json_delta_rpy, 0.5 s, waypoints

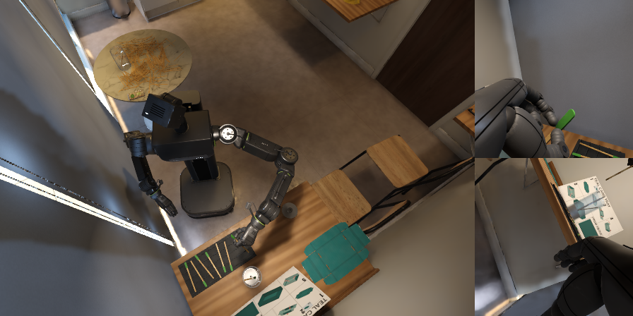R 301 -171 797, 45 4 -89, 56 77 32, 81, tips 13 -10 103, 18 89 104, 3 90 105, -11 90 102, -24 88 86. L 553 179 1119, 5 -70 -72, -90 29 -34, 0, tips 15 -28 90, 16 -46 91, 5 -37 56, -8 -34 50, -18 -34 46. Base. Camera 676 181 2205, -42 5 -91, 13 99 0

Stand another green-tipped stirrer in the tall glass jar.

{"right": {"position": {"x": -0.1, "y": -0.2, "z": 0.0}}, "left": {"position": {"x": 73.7, "y": 29.9, "z": 48.1}, "rotation": {"roll": -18.5, "pitch": 11.6, "yaw": 11.6}, "thumb": {"thumb_x": 0.5, "thumb_y": -3.1, "thumb_z": -1.3}, "index": {"index_x": 0.3, "index_y": 2.2, "index_z": -1.1}, "middle": {"middle_x": 0.0, "middle_y": 0.0, "middle_z": 0.2}, "ring": {"ring_x": -0.1, "ring_y": -0.1, "ring_z": -0.3}, "little": {"little_x": 0.3, "little_y": 0.0, "little_z": 0.1}}, "base": {"forward": -0.1, "left": 0.2, "turn_left": 0.0}}
